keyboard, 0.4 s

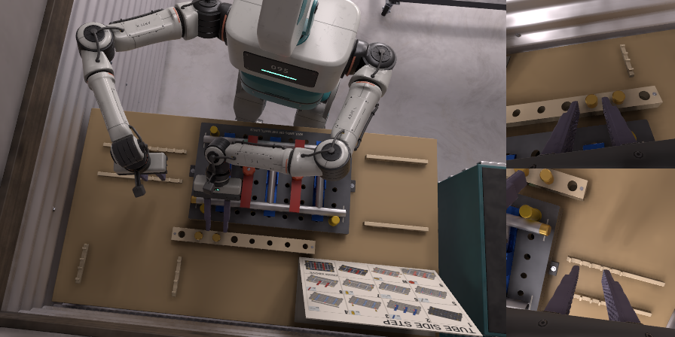R -299 1158 264, 0 100 0, -100 0 -3, 40. L -115 1216 122, -7 71 -70, -100 0 9, 40. Base. Camera 2110, -1 97 24, 100 1 0

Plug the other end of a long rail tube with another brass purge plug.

L> a2 f24 s23 x40
